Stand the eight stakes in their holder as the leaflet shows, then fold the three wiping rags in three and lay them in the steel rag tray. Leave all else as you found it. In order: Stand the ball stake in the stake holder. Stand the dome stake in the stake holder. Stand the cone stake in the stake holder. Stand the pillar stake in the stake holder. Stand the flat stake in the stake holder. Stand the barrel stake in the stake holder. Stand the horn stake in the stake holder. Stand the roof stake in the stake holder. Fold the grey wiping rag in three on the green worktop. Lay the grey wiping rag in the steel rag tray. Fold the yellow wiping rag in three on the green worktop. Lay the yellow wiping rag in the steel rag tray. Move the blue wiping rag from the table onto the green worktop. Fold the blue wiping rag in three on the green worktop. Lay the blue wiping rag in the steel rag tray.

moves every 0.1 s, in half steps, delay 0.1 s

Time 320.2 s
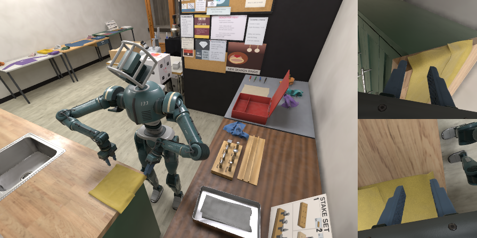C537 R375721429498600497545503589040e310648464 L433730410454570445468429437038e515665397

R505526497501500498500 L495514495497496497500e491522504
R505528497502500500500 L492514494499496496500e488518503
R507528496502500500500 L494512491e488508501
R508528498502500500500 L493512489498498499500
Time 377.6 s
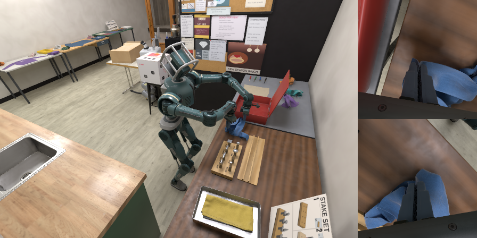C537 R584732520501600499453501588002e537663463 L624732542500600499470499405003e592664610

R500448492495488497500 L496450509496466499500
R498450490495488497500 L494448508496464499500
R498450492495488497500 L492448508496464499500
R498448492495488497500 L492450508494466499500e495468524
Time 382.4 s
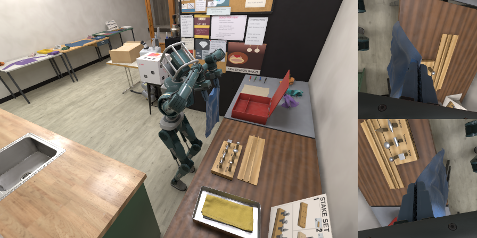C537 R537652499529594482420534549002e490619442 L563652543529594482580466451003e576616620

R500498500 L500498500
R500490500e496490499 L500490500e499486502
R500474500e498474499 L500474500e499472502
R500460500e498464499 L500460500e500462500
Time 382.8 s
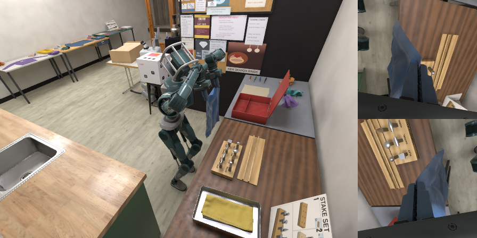C537 R537651499529594482420534549002e490618442 L563651542529594482580466451003e575615620

R500452500e498458500 L500450500e498458499
R500456500e498460500 L500456500e500458500
R498460500e500462498 L500460500e500460500
R500460500e500462498 L500462500e500462500
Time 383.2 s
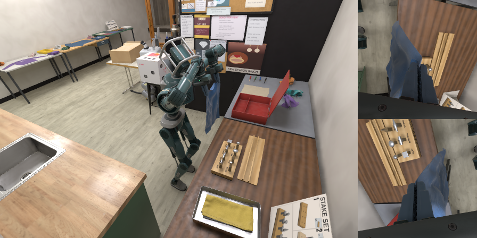C537 R537641499529594482420534549002e490609442 L563641543529594482580466451003e575606620

R500462500e500462498 L500462500e500462500
R500462500e500462498 L500462500e500462500
R500466500e500464498 L500466500e502462500
R500476500e499468496 L500476500e502466501
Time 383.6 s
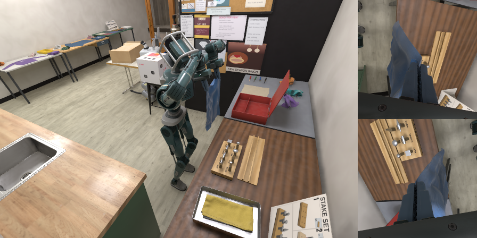C537 R537632499529594482420534549002e490601442 L563632543529594482580466451003e575598620

Re499484496 Le502482501
hold
hold
hold
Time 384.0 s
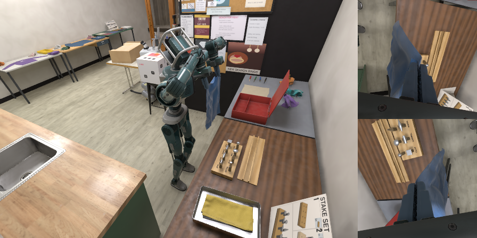C537 R537629499529594482420534549002e490597442 L563629542529594482580466451003e575593620

hold
hold
B500499497
B500498489
B500495479
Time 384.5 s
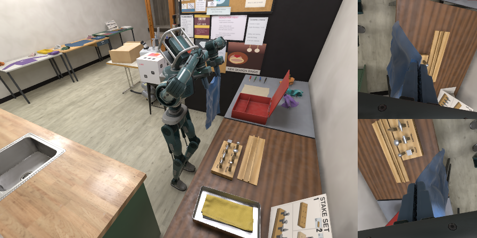C537 R536629498529594482420534549002e488597441 L563629542529594482580466451003e576593618

B501493469
B501491460
B501490452
B501488444
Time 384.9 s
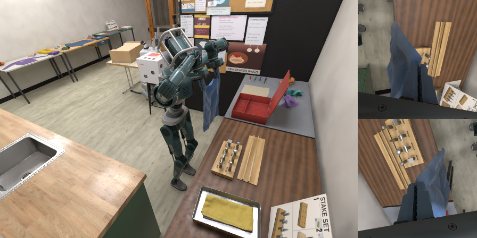C537 R530629491527594479425534556002e478597439 L560629532527594480575466444003e580593608

B501486438
B500485432
B500484428
B501483424
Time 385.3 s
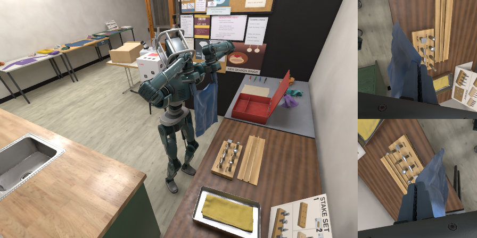C537 R511629476522594474438534571002e445597436 L550629509522594474562466429003e585593576

B501483422
B501483421
B501483422
B500483424
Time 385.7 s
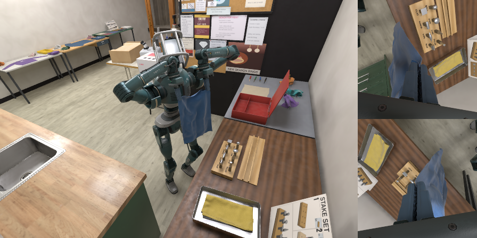C537 R487629464515594470457534584002e413597441 L532629487515594470543466416003e583593543

B500484427
B501485431
B501486436
R502500500500500500500 B501488443
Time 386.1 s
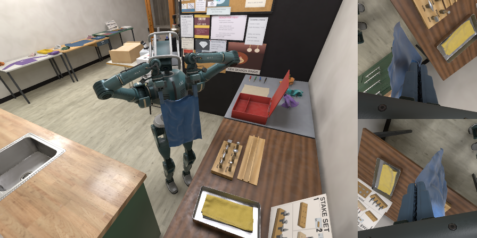C537 R465629459509594467475534591003e392597450 L514629473509594467525466409003e576593521

B500489450
B500491458
B501493467
B501495477
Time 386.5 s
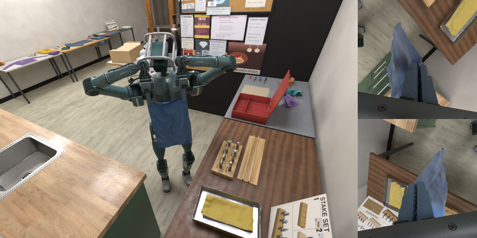C537 R447629458504594466489534593003e374597461 L498629464504594466511466407003e567593502

B500497486
B501499493
B506498491
B513495479
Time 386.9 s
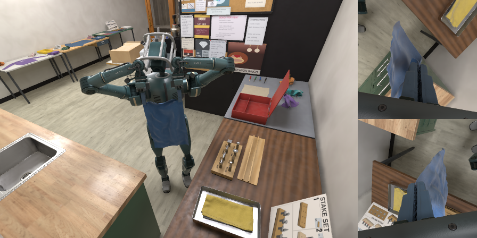C537 R442629458502594466494534594003e368597465 L493629462502594466506466406003e564593496

B521492464
B528489451
B533486441
B537484434
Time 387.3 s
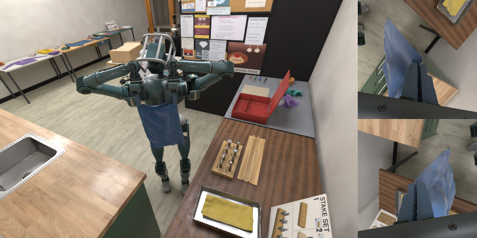C537 R432629452498594466503534594003e360597465 L484629450499594466496466406003e557593477

B539483429
B540483427
B540483429
B538484433
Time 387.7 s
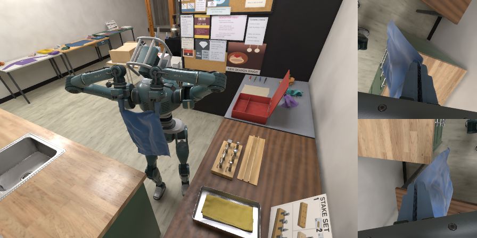C537 R407629441490594467526534590003e338597472 L456629426490594467474466410003e531593431

B533485440
B528488449
B522491460
B515494473
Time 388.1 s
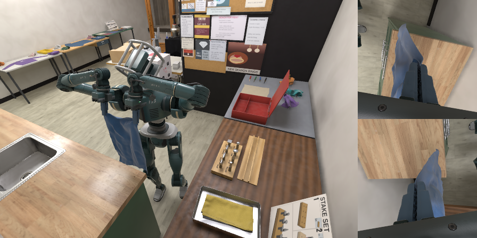C537 R388629437485594469540534585003e327597478 L435629415486594469460466415002e513593411

B507498488
hold
hold
hold
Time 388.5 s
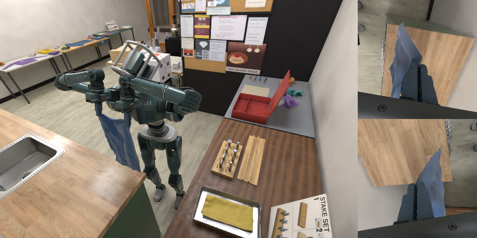C537 R383629436484594470544534583003e324597480 L428629412484594470456466417002e506593404

hold
hold
hold
hold
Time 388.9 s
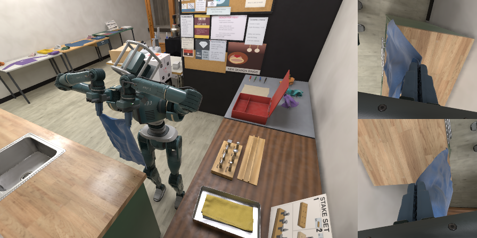C537 R383629436484594470544534583003e324597480 L428629412484594470456466417003e507593404

hold
hold
hold
hold
